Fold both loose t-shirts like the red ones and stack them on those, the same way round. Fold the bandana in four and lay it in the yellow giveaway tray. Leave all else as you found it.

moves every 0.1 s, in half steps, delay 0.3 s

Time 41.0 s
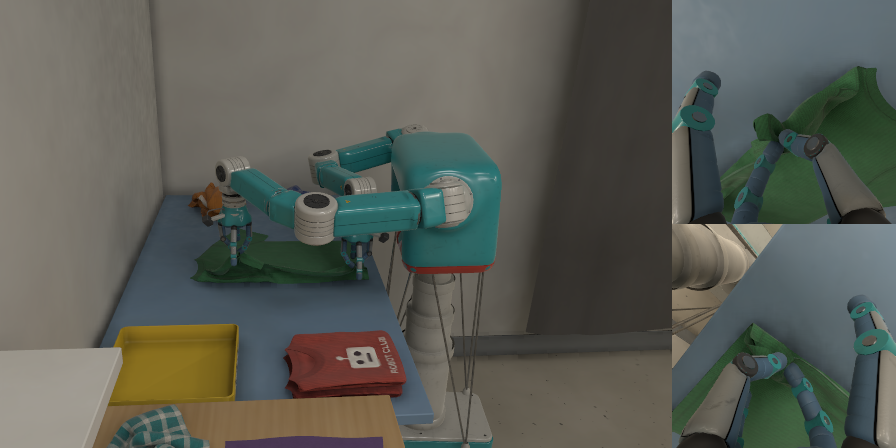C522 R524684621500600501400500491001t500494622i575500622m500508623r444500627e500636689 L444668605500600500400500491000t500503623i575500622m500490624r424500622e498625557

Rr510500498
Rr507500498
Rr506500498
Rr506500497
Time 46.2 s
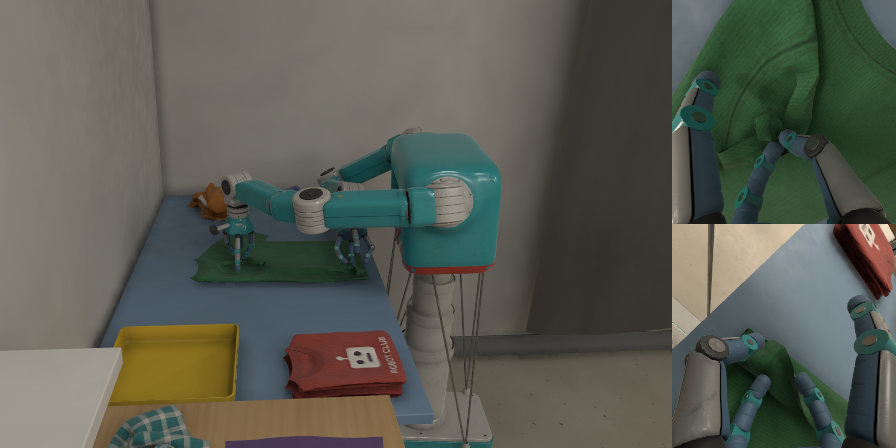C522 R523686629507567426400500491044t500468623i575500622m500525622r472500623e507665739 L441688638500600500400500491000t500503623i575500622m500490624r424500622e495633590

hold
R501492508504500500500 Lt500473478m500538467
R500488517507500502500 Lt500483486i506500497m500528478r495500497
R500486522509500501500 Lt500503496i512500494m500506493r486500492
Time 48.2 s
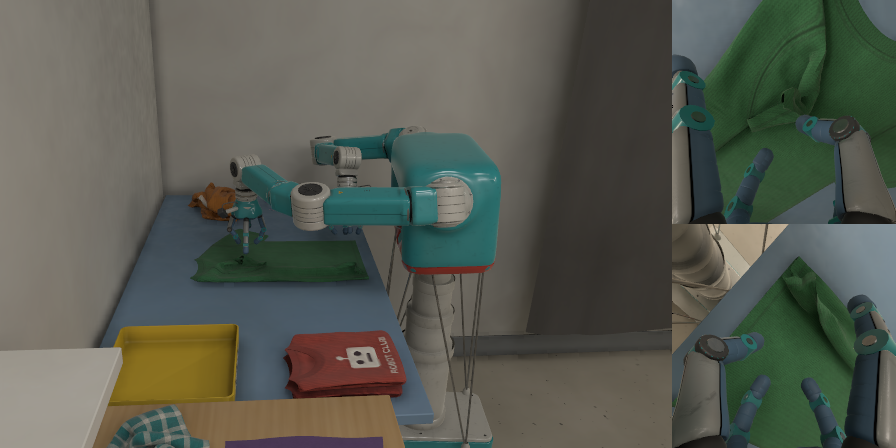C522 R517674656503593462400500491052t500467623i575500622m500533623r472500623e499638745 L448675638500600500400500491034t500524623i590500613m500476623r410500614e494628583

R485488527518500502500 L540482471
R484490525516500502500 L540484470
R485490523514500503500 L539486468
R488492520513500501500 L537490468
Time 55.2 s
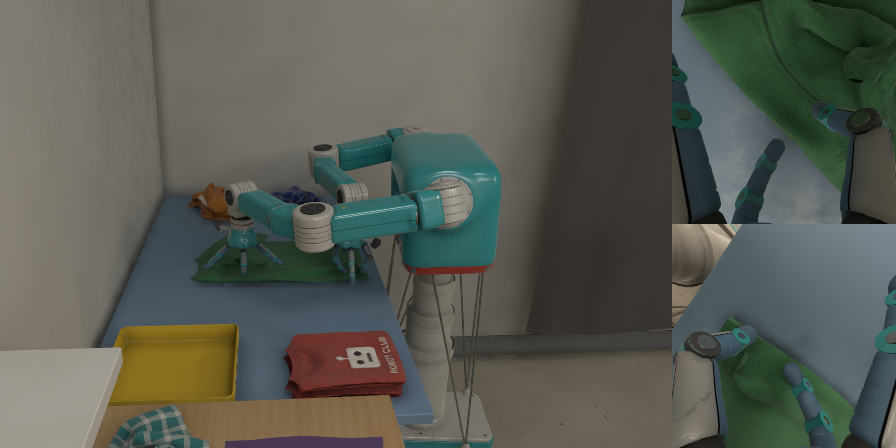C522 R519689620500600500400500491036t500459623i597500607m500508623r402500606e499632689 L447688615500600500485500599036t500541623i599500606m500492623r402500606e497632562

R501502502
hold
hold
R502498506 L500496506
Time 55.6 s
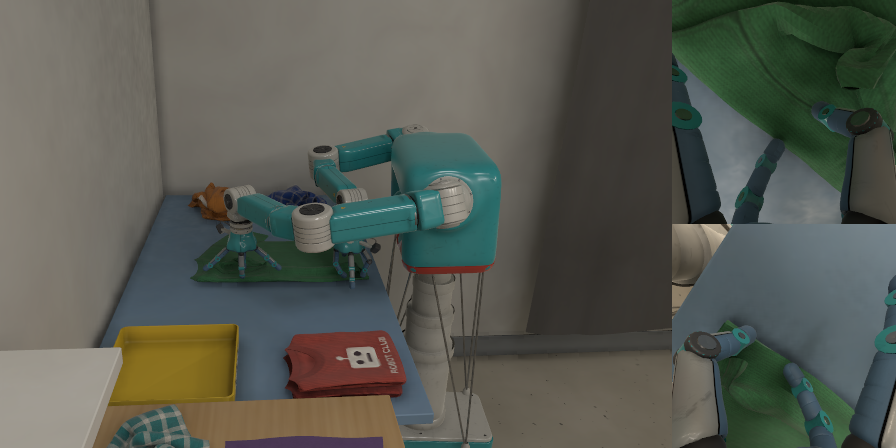C522 R519692621500600500400500491036t500459623i597500607m500508623r402500606e499633690 L447690616500600500491500600036t500541623i599500606m500492623r402500606e497633564

R502500510 L500498511
R501502513 L499500515
R501502513 L498500518
R499502515 L500498522
R500500517 L501498523
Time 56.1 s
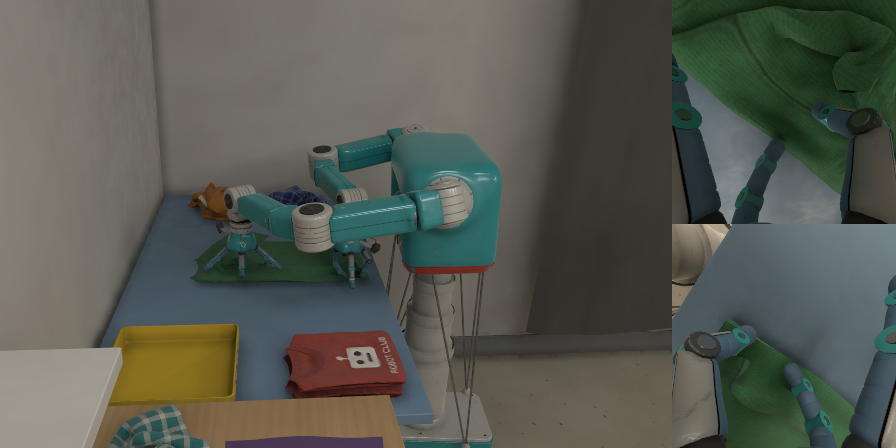C522 R519692622500600500400500491036t500459623i597500607m500508623r402500606e499633691 L447691617500600500491500600036t500541623i599500606m500492623r402500606e496633566

R499498520 L499500526
R499498520 L499500526
R500498522 L499498526
R501498523 L498496529
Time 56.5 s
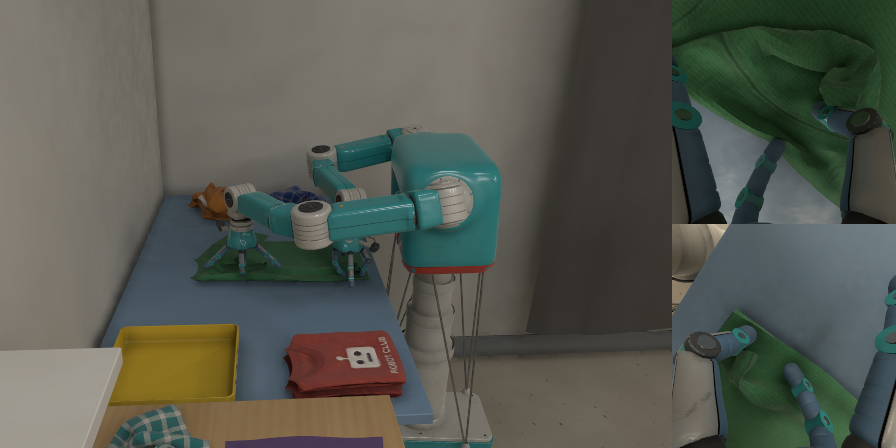C522 R519693625500600500400500491036t500459623i597500607m500508623r402500606e497634695 L446691622500600500491500600036t500541623i599500606m500492623r402500606e496633570

R499498524 L499496530
R499498524 L499498530
R499498524 L499498530
R499498524 L499496530
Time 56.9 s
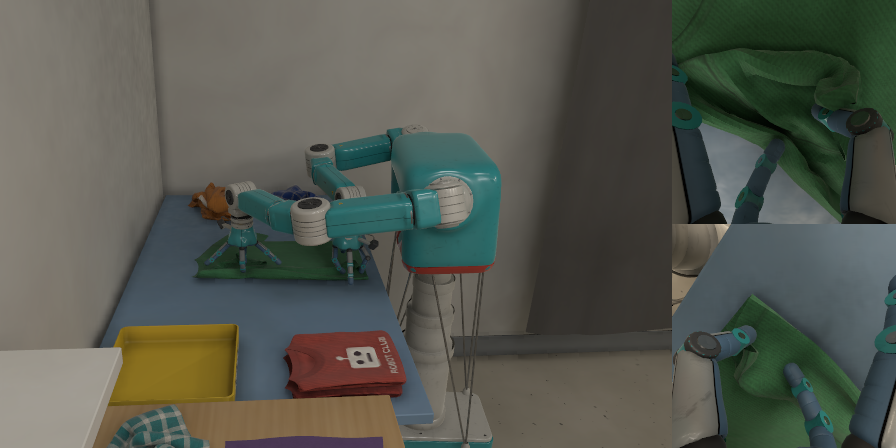C522 R518693630500600500400500491036t500459623i597500607m500508623r402500606e496634698 L446691627500600500491500600036t500541623i599500606m500492623r402500606e495633575

R499498524 L499496530
R501498523 L499498530
R500498522 L498498529
R500496522 L499496526
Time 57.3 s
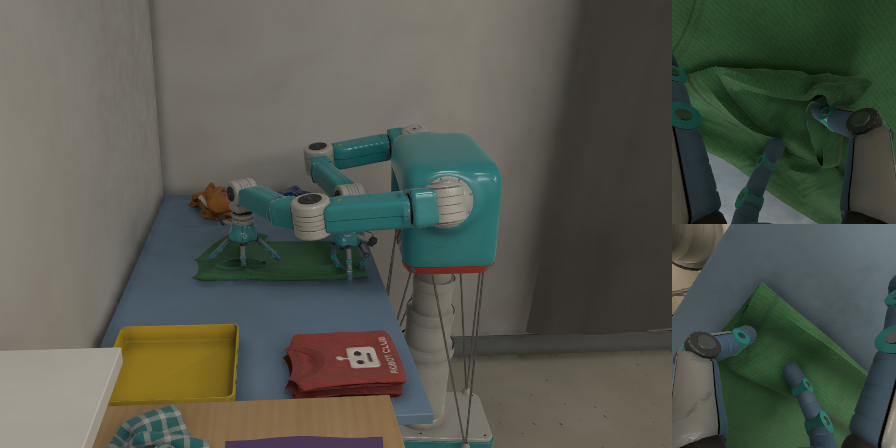C522 R518693635500600500400500491036t500459623i597500607m500508623r402500606e495634703 L445691634500600500491500600036t500541623i599500606m500492623r402500606e495633582

R499494520 L499494524
R498494518 L501492523
R500494517 L500492522
R501494514 L501494519
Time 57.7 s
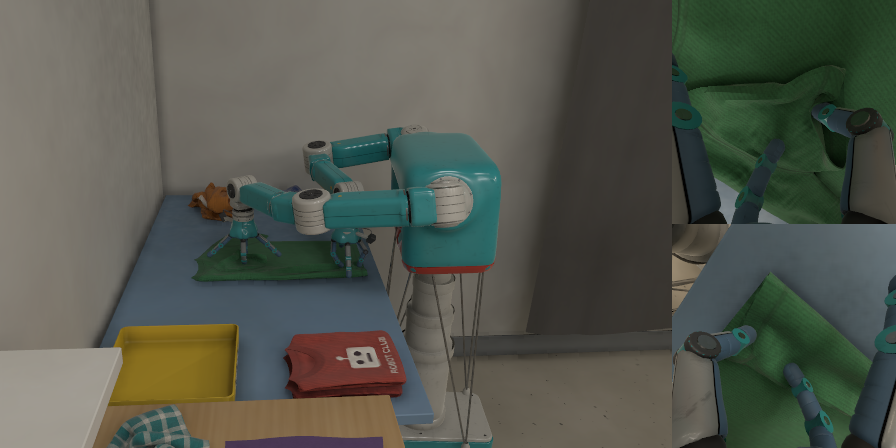C522 R517693640500600500400500491036t500459623i597500607m500508623r402500606e494634708 L445691640501600500491500600036t500541623i599500606m500492623r402500606e495633589

R501494513 L502494516
R500494511 L501492514
hold
hold
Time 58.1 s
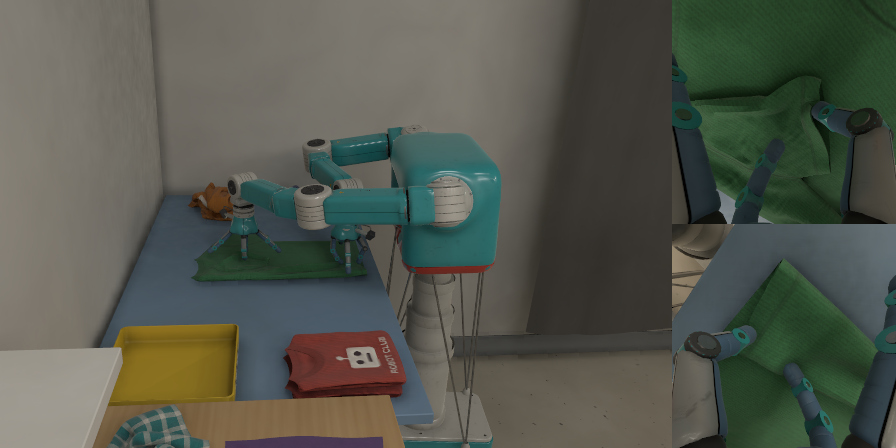C522 R517692643500600500400500491036t500459623i597500607m500508623r402500606e494633712 L444691645500600500491500600036t500541623i599500606m500492623r402500606e496632594

R502498499 L502498499
hold
R503496501 L502496499
R501486504500498500500 L504486499
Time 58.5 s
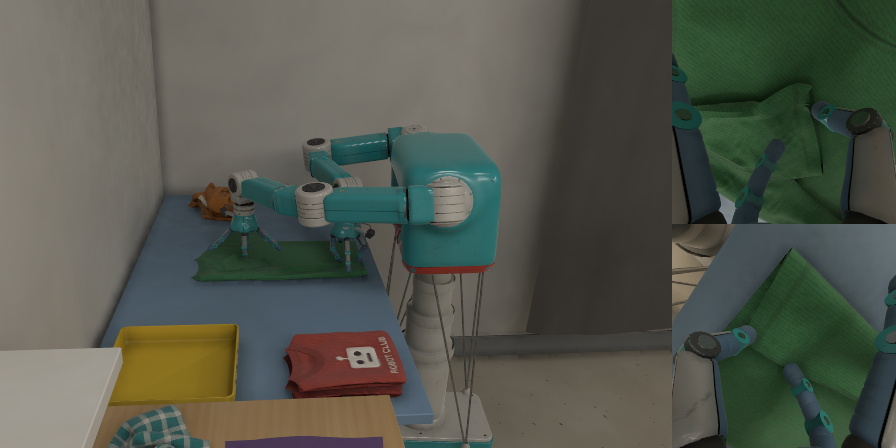C522 R517692645500600500400500491036t500459623i597500607m500508623r402500606e494633713 L444690646500600500491500600036t500541623i599500606m500492623r402500606e496631597

R499474509500496500500 L506474498
R499466513500494500500 L507466497501500502500
R497464514500492500500 L509466495
R495466515500492500500 L510468494
R495470519500490500500 L513470495
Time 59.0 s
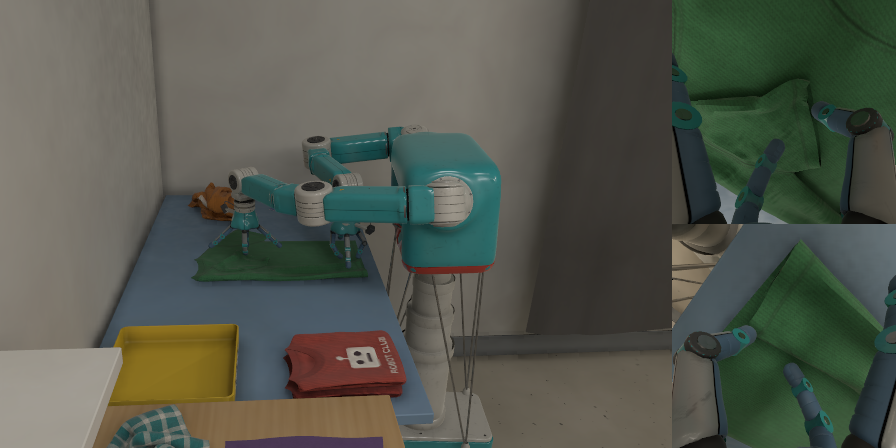C522 R516688646500600500401500489036t500459623i597500607m500508623r402500606e493632714 L445687646500600500491500600036t500541623i599500606m500492623r402500606e496630596

R492476524500488500500 L517474493
R489480528500488500500 L521478488
R487482533500486500500 L528482485
R483484539500484500500 L536482482
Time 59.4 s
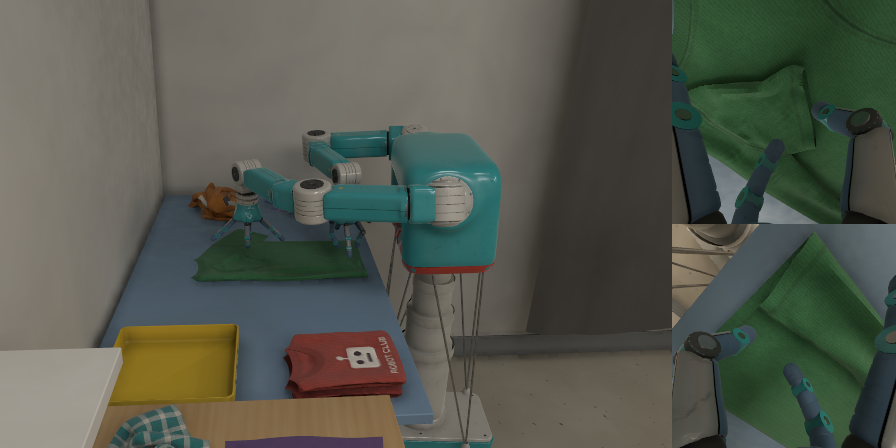C522 R515682650500600500402500482036t500459623i597500607m500508623r402500606e493628718 L447680645499600500491500600036t500541623i599500606m500492623r402500606e495627591

R479482545500482500500e504482554 L543480479
R475482551501482502500 L549480477
R470482555503480501500 L554484475e504508449
R465484559502478499500 L559484475
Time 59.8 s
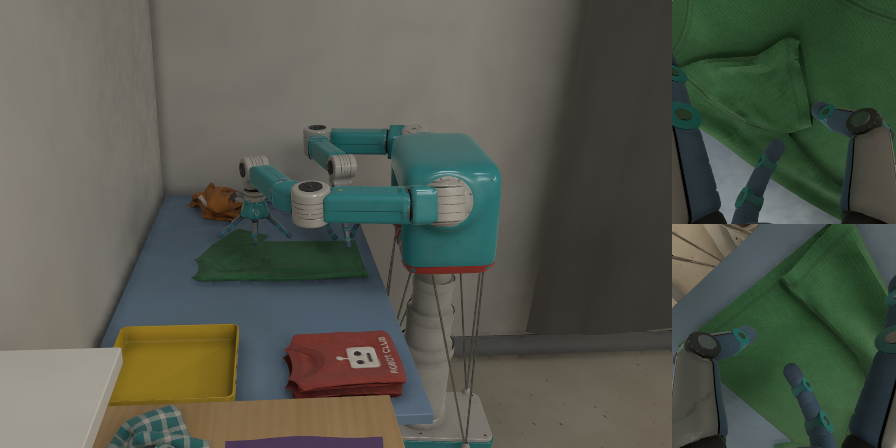C522 R511679658500600500404500471036t500459623i597500607m500508623r402500606e493625726 L453677641499600500491500600036t500541623i599500606m500492623r402500606e494626583

R459484561500478500500 L562486476
R458486563500476500500 L565488479
R456486562500474500500 L564490484
R453488561501474502500 L562492489
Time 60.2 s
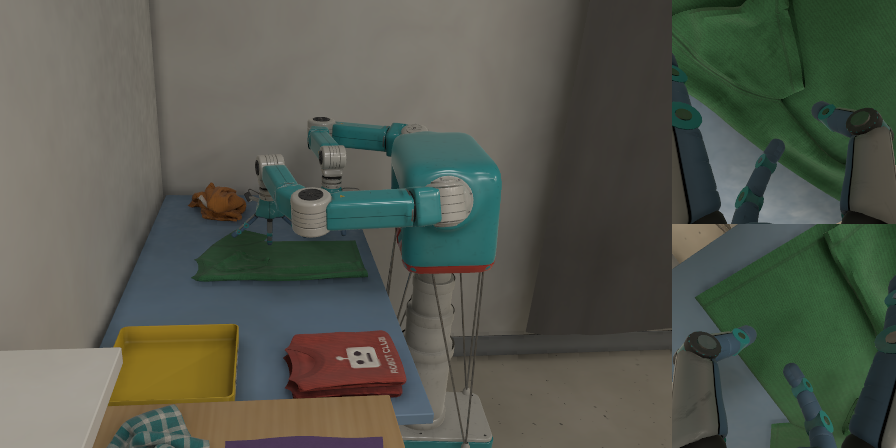C522 R503675672500600500411500455036t500459623i597500607m500508623r402500606e497621744 L467673635499600500491500600036t500541623i599500606m500492623r402500606e495627569

R452490557501474502500 L559494498
R451490551500474500500 L559496507
R450492543502472499500 L560500515
R452494536503472501500 L561502524
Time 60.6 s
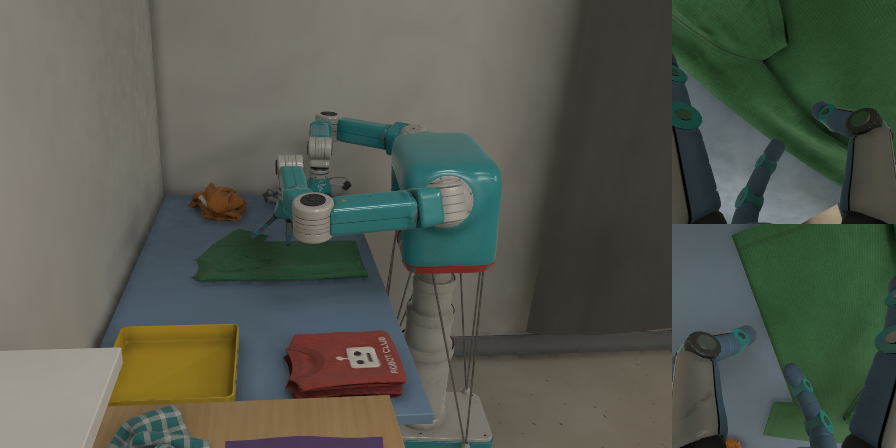C522 R493673685500600500421500438036t500459623i597500607m500508623r402500606e502619757 L480672633499600500491500600036t500541623i599500606m500492623r402500606e496627563

R454496524501472502500 L559502531
R452498519500472500500 L561502534
R451498513500472500500 L558504540
R450500509501472502500 L555504543
